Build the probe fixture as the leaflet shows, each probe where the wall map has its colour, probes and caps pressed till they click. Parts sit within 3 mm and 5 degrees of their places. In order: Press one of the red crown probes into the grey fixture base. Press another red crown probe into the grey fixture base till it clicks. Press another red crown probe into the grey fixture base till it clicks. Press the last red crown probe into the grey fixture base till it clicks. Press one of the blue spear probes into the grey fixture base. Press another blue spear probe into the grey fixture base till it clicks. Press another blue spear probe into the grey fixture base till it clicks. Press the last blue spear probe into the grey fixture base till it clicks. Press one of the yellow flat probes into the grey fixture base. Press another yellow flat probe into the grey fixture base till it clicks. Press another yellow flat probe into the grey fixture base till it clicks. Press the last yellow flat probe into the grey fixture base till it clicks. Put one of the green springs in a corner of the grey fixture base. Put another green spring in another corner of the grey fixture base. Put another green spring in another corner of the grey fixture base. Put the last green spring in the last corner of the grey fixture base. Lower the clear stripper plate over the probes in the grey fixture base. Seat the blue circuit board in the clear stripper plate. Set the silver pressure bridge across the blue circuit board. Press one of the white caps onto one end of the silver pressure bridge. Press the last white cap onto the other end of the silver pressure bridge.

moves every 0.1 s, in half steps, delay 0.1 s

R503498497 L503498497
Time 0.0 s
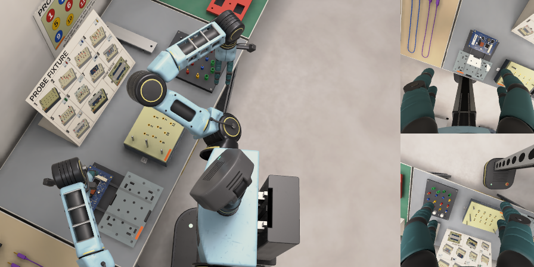C569 R529841439500600500492500400112t519434631i519566631m481566631r481434631e471789390 L424838329500600500508500600112t519566631i519434631m481434631r481566631e455796259

B500497498
B499490492
L503500500 B499480484
B498470476
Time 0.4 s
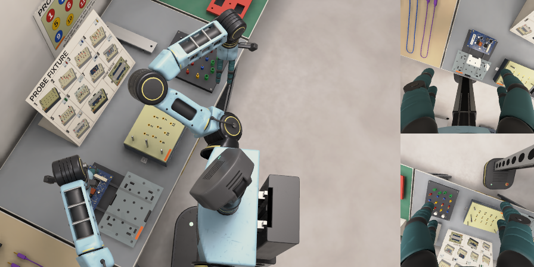C569 R531840441500600500490500400112t519434631i519566631m481566631r481434631e472789393 L425838332500600500509500600112t519566631i519434631m481434631r481566631e455796262

B497461469
B496454463
B496449459
B495445457
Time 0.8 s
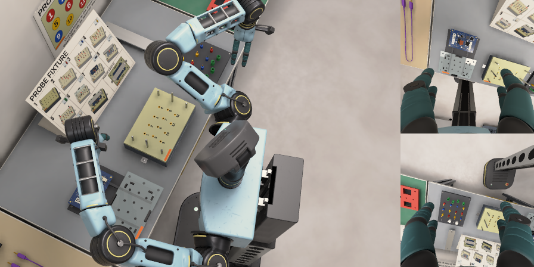C569 R547840460500600500480500402112t519434631i519566631m481566631r481434631e483789415 L431838362500600500519500598112t519566631i519434631m481434631r481566631e453796286

B495444456
R503500497 B495445456
B495448458
B495453462
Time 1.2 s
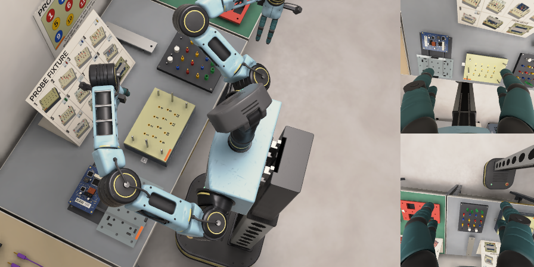C569 R572841482500600500467500406112t519434631i519566631m481566631r481434631e501789445 L443838401500600500532500595112t519566631i519434631m481434631r481566631e455796322

B496459467
B498466473
B499475480
B499486488
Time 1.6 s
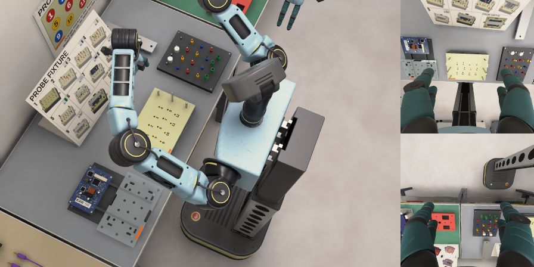C569 R591841495500600500458500409112t519434631i519566631m481566631r481434631e518789466 L455838426500600499541501591112t519566631i519434631m481434631r481566631e460796348

hold
hold
hold
hold
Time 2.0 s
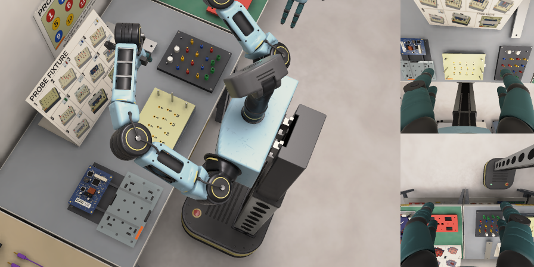C569 R593840495500600500457500410112t519434631i519566631m481566631r481434631e522789470 L456838428500600500543500591112t519566631i519434631m481434631r481566631e461796353

hold
hold
hold
hold
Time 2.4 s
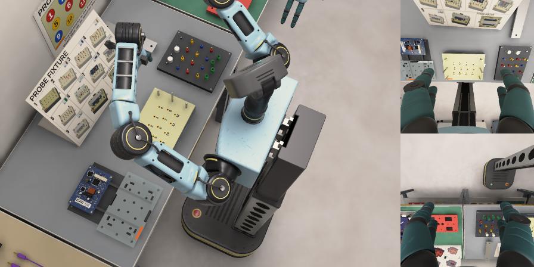C569 R594841496500600500457500410112t519434631i519566631m481566631r481434631e522789470 L457838430500600499543500590112t519566631i519434631m481434631r481566631e461796354

hold
hold
hold
hold
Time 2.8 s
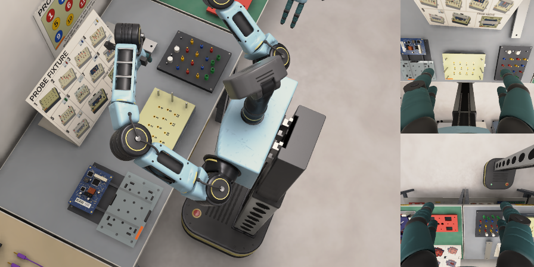C569 R593841496500600500457500410112t519434631i519566631m481566631r481434631e522789470 L457838429500600500543500591112t519566631i519434631m481434631r481566631e461796353

hold
E504499
E524496
E555490
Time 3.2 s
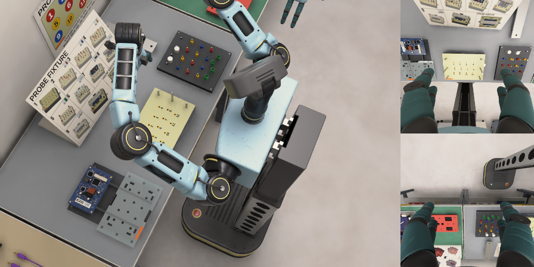C569 R594841496500600500457500410112t519434631i519566631m481566631r481434631e522789470 L457838429500600500543500591112t519566631i519434631m481434631r481566631e461796354

E586485
E605481
E605481
E585485
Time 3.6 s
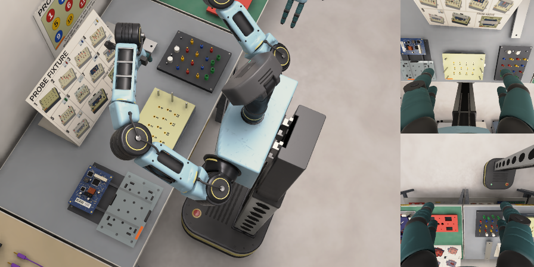C569 R594841496500600500457500410112t519434631i519566631m481566631r481434631e522789470 L457838429500600500543500591112t519566631i519434631m481434631r481566631e461796354

E552491
hold
hold
hold
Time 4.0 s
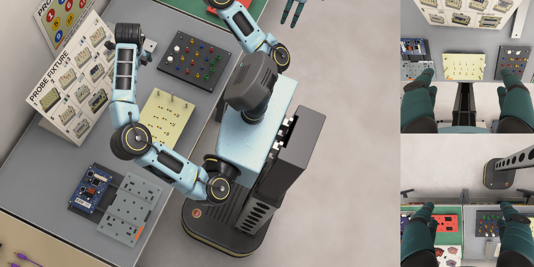C569 R594841496500600500457500410112t519434631i519566631m481566631r481434631e522789470 L457838429500600500543500591112t519566631i519434631m481434631r481566631e461796354

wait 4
R503498496499500498500
R505498496498502496500
R507498492494506492500
R511496490490508487500
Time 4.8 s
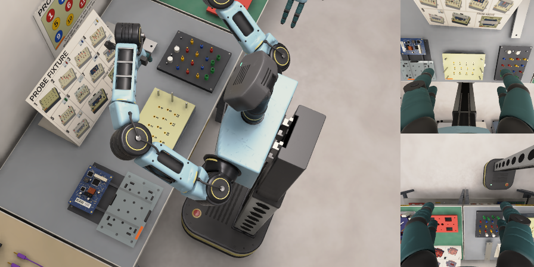C569 R594841496501600499457500410112t519434631i519566631m481566631r481434631e522789470 L457838429500600500543500591112t519566631i519434631m481434631r481566631e461796354

R515496489487512482500
R518492487484514476500
R522490485482518471500
R525486484479520466500e478564524
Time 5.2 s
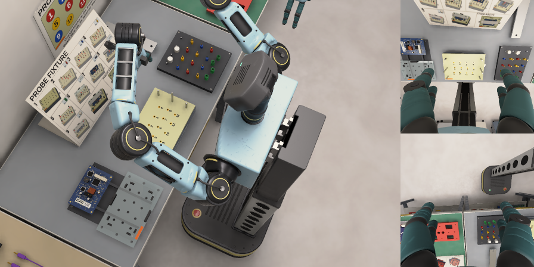C569 R596840494510599492451498413112t519434631i519566631m481566631r481434631e520794472 L457838429500600500543500591112t519566631i519434631m481434631r481566631e461796354

R528482480476524458500
R528476480475528452500
R528468480474530446500
R528460480473532440500
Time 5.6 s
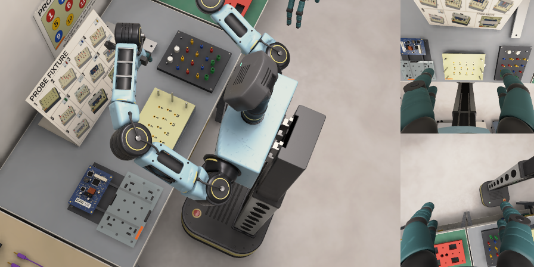C569 R601837491530593477440499420112t519434631i519566631m481566631r481434631e516805476 L457838429500600500543500591112t519566631i519434631m481434631r481566631e461796354

R526452481474534431500
R521444483475536423500e500626524
R514436487476536416500
R505430491477534409500
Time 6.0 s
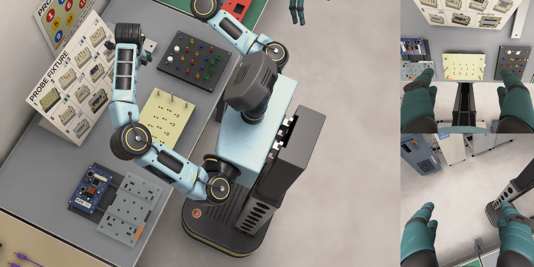C569 R605829488555571456428514432112t519434631i519566631m481566631r481434631e515822480 L457838429500600500543500591112t519566631i519434631m481434631r481566631e461796353

R494424496480534401500
R482420504480530392500
R466418512483528384500
R450420521485522379500
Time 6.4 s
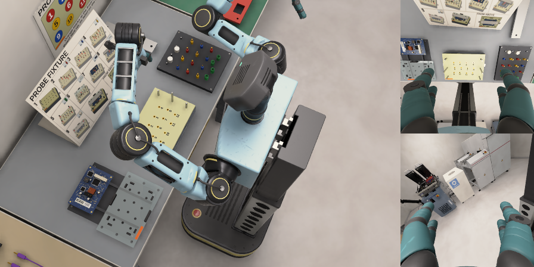C569 R605816487572528437432546443112t519434631i519566631m481566631r481434631e519845482 L457838429500600500543500591112t519566631i519434631m481434631r481566631e461796353

R433426532484516373500
R418438541483510366500
R402452549481502363500
R388472558478496360500
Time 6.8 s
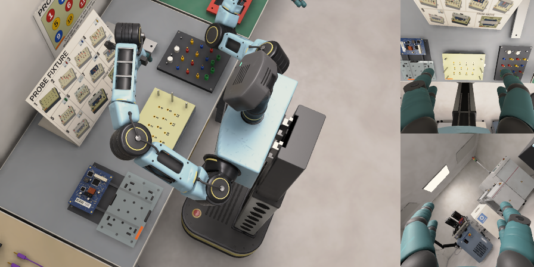C569 R595802492564471429473577443112t519434631i519566631m481566631r481434631e533868480 L457838429500600500543500591112t519566631i519434631m481434631r481566631e461796353

R378496565473490355500
R365524564468488354500
R341552553467500352500
R304588525480530350500
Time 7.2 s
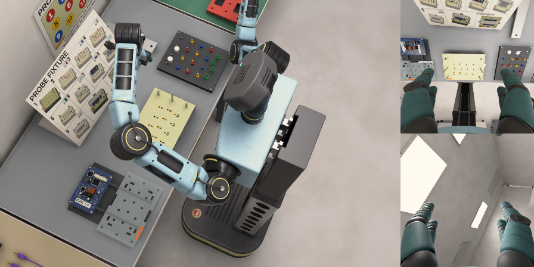C569 R574799503522424439538564433112t519434631i519566631m481566631r481434631e557885474 L457838429500600500543500591112t519566631i519434631m481434631r481566631e461796353

R270632487515566354500e656500466
R261678454563584368500e636482479
R276716429613574389500e608468499
R294724412645540413500e566458533
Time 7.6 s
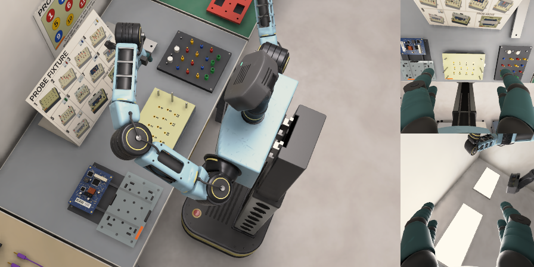C569 R536817504444438446552524418112t519434631i519566631m481566631r481434631e582887468 L457838429500600500543500591112t519566631i519434631m481434631r481566631e461796353

R312678399638496441500e512452567
R332600389604464464500e462446593
R356534387567450477500e432438603
R379502389543452479500e424428600
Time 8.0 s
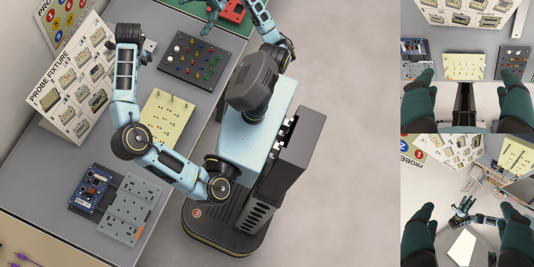C569 R502849488428510432561556444112t519434631i519566631m481566631r481434631e587881476 L457838429500600500543500591112t519566631i519434631m481434631r481566631e461796354

R404496401533460476500e430418591
R427504417531470472500e442412578
R445518440532480469500e455406568
R461530465531488468500e470404558
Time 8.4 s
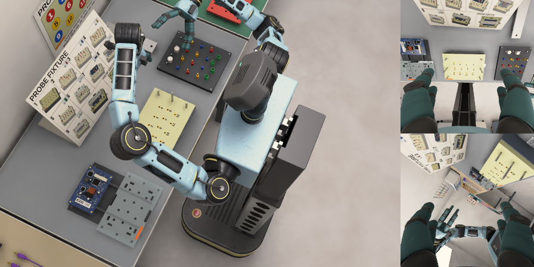C569 R484851471451534420579555475112t519434631i519566631m481566631r481434631e575868491 L457838429500600500542500591112t519566631i519434631m481434631r481566631e461796353

R475540490531498468500e483406548
R489546514531506468500e497406539
R501548535529512468500e508408531
R510548553527518469500e516416524
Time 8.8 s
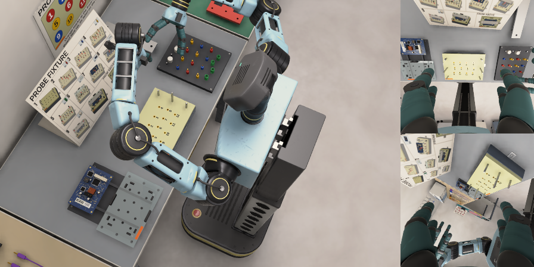C569 R479858468464556426590542487112t519434631i519566631m481566631r481434631e571853500 L457838429500600500543500591112t519566631i519434631m481434631r481566631e461796353

R521548568524522471500e523428516
R529546575520526473500e531436510
R537544578517528474500e531446505
R543540577516528477500e534452502
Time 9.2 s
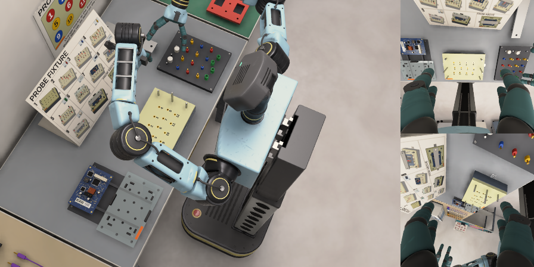C569 R481867479467572439594527482112t519434631i519566631m481566631r481434631e575840503 L457838429500600500543500591112t519566631i519434631m481434631r481566631e461796353

R548538573513526476500e535462499
R551534565509524478500e532470498
R552532553508520479500e528478498
R551530542506516480500e524486495
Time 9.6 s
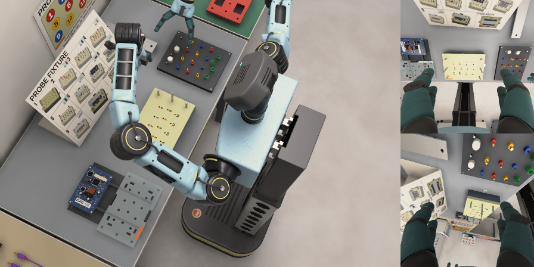C569 R489874492469580449594516469112t519434631i519566631m481566631r481434631e581832503 L457838429500600500543500591112t519566631i519434631m481434631r481566631e461796353

R549528532504514480500e521490497
R545524525503512483500e519492498
R540522519502510486500e514494498
R536518514503508488500e511496499
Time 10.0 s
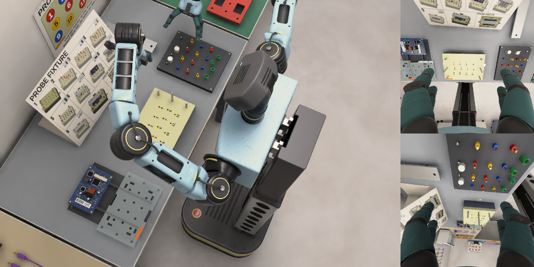C569 R497879498474584453592507461112t519434631i519566631m481566631r481434631e585830502 L457838429500600500543500591112t519566631i519434631m481434631r481566631e461796353

R528514509501506488500e506498499
R522510505500504491500
hold
hold
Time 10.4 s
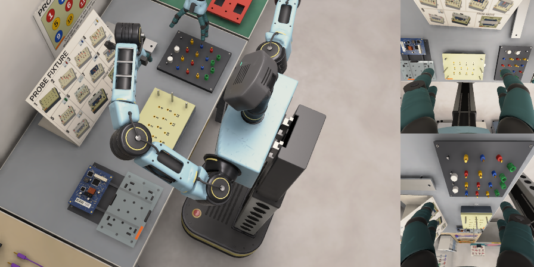C569 R502882501477586455590501457112t519434631i519566631m481566631r481434631e587829502 L457838429500600500543500591112t519566631i519434631m481434631r481566631e461796353

R504500498
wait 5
R502496495
hold
R502496495
